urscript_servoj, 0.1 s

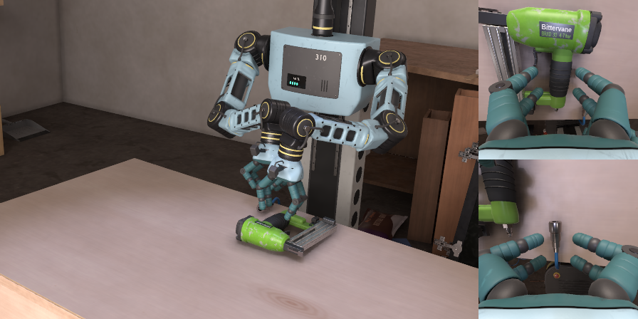R joints 43 -2 -54 89 22 -102 151, 484 62 619, 30 7 -95, -3 -100 -9, 34, tips 18 -25 109, 19 25 110, -19 25 109, -19 -25 110. L joints 60 21 -45 68 53 -97 122, 603 166 644, 11 -12 -99, 2 -99 12, 54, tips 18 32 131, 19 -38 132, -19 -33 131, -19 32 131. Torso joints 427. Camera 2016 884 1324, -81 -48 -33, -52 85 4
servoj([0.7539, -0.0401, -0.9463, 1.5477, 0.3910, -1.7725, 2.6382]) # right
rq_move(176) # right
set_thumb([0.018, -0.025, 0.109]) # right
set_index([0.019, 0.025, 0.110]) # right
set_middle([-0.019, 0.025, 0.109]) # right
set_ring([-0.019, -0.025, 0.110]) # right
servoj([1.0401, 0.3744, -0.7862, 1.1865, 0.9218, -1.6857, 2.1216]) # left
rq_move(132) # left
set_thumb([0.018, 0.032, 0.131]) # left
set_index([0.019, -0.038, 0.132]) # left
set_middle([-0.019, -0.033, 0.131]) # left
set_ring([-0.019, 0.032, 0.131]) # left
set_torso([0.427])

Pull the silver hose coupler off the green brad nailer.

servoj([0.7770, -0.0151, -0.9137, 1.6561, 0.4302, -1.8864, 2.6508]) # right
set_thumb([0.018, -0.026, 0.109]) # right
set_middle([-0.019, 0.026, 0.109]) # right
servoj([1.0698, 0.4218, -0.7477, 1.2452, 0.9571, -1.7704, 2.1193]) # left
rq_move(143) # left
set_index([0.019, -0.033, 0.131]) # left
set_ring([-0.019, 0.033, 0.131]) # left
